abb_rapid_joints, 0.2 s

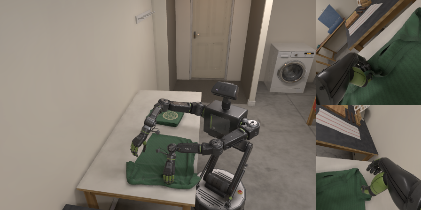R joints 111 39 -106 68 -98 59 -143, 675 -283 205, 8 -1 -100, 99 -7 8, 50, tips 15 14 125, 21 79 125, 4 79 125, -12 79 122, -28 81 109. L joints 82 -18 -90 40 44 -83 88, 611 -103 18, 2 2 -100, -90 -43 -3, 9, tips 16 -39 121, 21 -62 123, 4 -65 124, -13 -65 122, -28 -67 109. Torso joints 318. Base. Camera 1377 606 1201, -62 -61 -49, -67 74 -6
T_ROB_R: MoveAbsJ [111.5,39.0,-105.8,67.9,-97.7,59.2,-143.2], vmax, fine, tool0;
T_ROB_R: g_MoveTo 50.0;
T_ROB_R: Set_thumb [14.7,14.1,124.6];
T_ROB_R: Set_index [21.0,79.1,125.2];
T_ROB_R: Set_middle [3.8,79.1,125.0];
T_ROB_R: Set_ring [-12.4,79.4,121.6];
T_ROB_R: Set_little [-27.7,81.4,109.4];
T_ROB_L: MoveAbsJ [82.0,-17.9,-89.6,40.4,44.0,-83.3,87.7], vmax, fine, tool0;
T_ROB_L: g_MoveTo 9.4;
T_ROB_L: Set_thumb [16.5,-38.8,120.8];
T_ROB_L: Set_index [20.7,-61.5,123.5];
T_ROB_L: Set_middle [4.1,-64.9,124.0];
T_ROB_L: Set_ring [-12.7,-65.4,121.9];
T_ROB_L: Set_little [-27.8,-67.5,109.3];
Set_torso [317.6];
Set_base [0.0,0.0,0.0];

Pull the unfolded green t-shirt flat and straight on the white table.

T_ROB_R: g_MoveTo 50.1;
T_ROB_R: Set_thumb [14.9,13.9,124.6];
T_ROB_R: Set_index [21.0,79.3,125.3];
T_ROB_R: Set_ring [-12.2,79.3,121.5];
T_ROB_R: Set_little [-27.7,81.6,109.4];
T_ROB_L: MoveAbsJ [82.0,-18.1,-89.5,39.6,43.9,-82.9,87.4], vmax, fine, tool0;
T_ROB_L: g_MoveTo 28.1;
T_ROB_L: Set_thumb [15.0,-25.6,124.3];
T_ROB_L: Set_index [21.3,-67.3,124.7];
T_ROB_L: Set_middle [4.1,-68.6,124.7];
T_ROB_L: Set_ring [-12.7,-68.7,121.9];
T_ROB_L: Set_little [-27.8,-70.8,109.3];
Set_base [0.1,0.1,0.0];
